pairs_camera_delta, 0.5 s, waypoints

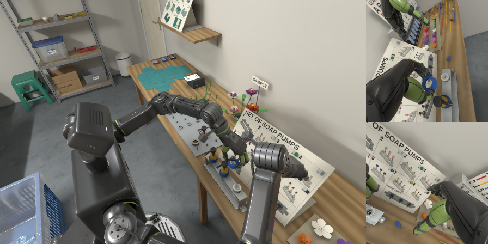R 311 185 638, 9 76 65, 89 -35 29, 96, tips 15 -12 123, 21 106 124, 4 106 125, -13 107 122, -28 104 102. L 199 159 790, 8 76 64, -83 -30 46, 34, tips 16 -23 124, 24 -73 125, 6 -72 125, -10 -42 56, -22 -42 51. Base. Camera 849, -9 -76 -65

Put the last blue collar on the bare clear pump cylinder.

R: position x=+0 y=-1 z=+1 | L: position x=+23 y=+73 z=+2 rotation rx=-0.4 ry=+0.7 rz=+0.0 grip=-15 thumb thumb_x=+2 thumb_y=-22 thumb_z=-6 index index_x=-2 index_y=+12 index_z=-3 middle middle_x=+0 middle_y=+12 middle_z=-3 ring ring_x=+0 ring_y=+0 ring_z=+1 little little_x=+1 little_y=+1 little_z=+1 | base forward=+0 left=+0 turn_left=+0.0
